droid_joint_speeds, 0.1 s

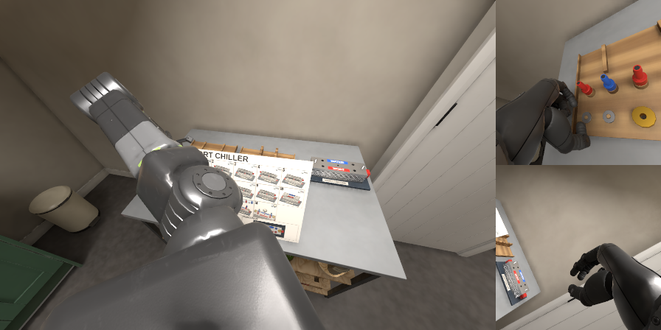R joints 102 45 -69 97 -53 45 134, 479 -28 507, 39 55 -74, -9 83 56, 14, tips 15 32 124, 24 61 126, 6 61 125, -10 40 66, -21 39 60. L joints 61 118 -131 75 150 1 -5, -47 809 40, 0 0 -100, -18 -98 0, 17, tips 17 -24 106, 17 -69 107, 6 -43 75, -10 -40 66, -21 -39 59. Torso joints 292. Base. Head 67 44. Camera 42 78 625, 25 66 -71, 92 -39 -4

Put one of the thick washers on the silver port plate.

[-0.01, 0.00, 0.00, -0.01, 0.00, 0.00, -0.01, 0.86, 0.000, 0.000, 0.000, 0.000, 0.000, 0.000, 0.000, 0.000, 0.000, 0.000, 0.000, 0.000, 0.000, 0.000, 0.000, -0.01, -0.02, -0.01, 0.01, 0.01, 0.03, 0.01, 0.82, 0.000, 0.000, 0.000, 0.000, 0.000, 0.000, 0.000, 0.000, 0.000, 0.000, 0.000, 0.000, 0.000, 0.000, 0.000, 0.000, 0.000, 0.000, 0.00, 0.00, 0.00]
